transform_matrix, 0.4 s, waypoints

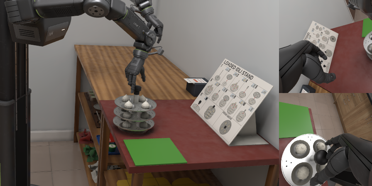R 511 -30 196, 9 24 -97, -31 -92 -26, 67, tips 12 -11 103, 20 89 104, 5 49 96, -9 34 55, -18 33 50. L 511 193 350, 0 -1 -100, -97 26 0, 25, tips 12 -13 104, 13 -65 105, 5 -37 62, -8 -34 56, -18 -33 50. Base. Camera 869 -1512 703, -21 92 -33, 96 26 9
right matrix: 0.948 -0.306 0.088 0.511 -0.318 -0.916 0.243 -0.030 0.006 -0.258 -0.966 0.196; gripper: 0.067; thumb: 0.012 -0.011 0.103; index: 0.020 0.089 0.104; middle: 0.005 0.049 0.096; ring: -0.009 0.034 0.055; little: -0.018 0.033 0.050
left matrix: -0.257 -0.966 -0.002 0.511 -0.966 0.257 -0.006 0.193 0.006 0.001 -1.000 0.350; gripper: 0.025; thumb: 0.012 -0.013 0.104; index: 0.013 -0.065 0.105; middle: 0.005 -0.037 0.062; ring: -0.008 -0.034 0.056; little: -0.018 -0.033 0.050
base: 0.000 0.000 0.000

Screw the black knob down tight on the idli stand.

right matrix: 0.991 -0.126 0.037 0.512 -0.132 -0.960 0.246 -0.031 0.005 -0.248 -0.969 0.196; gripper: 0.050; thumb: 0.012 0.010 0.104; index: 0.020 0.072 0.105; middle: 0.006 0.068 0.105
left matrix: -0.257 -0.966 -0.004 0.513 -0.966 0.257 -0.004 0.191 0.004 0.002 -1.000 0.349; ring: -0.008 -0.034 0.055; little: -0.017 -0.033 0.050
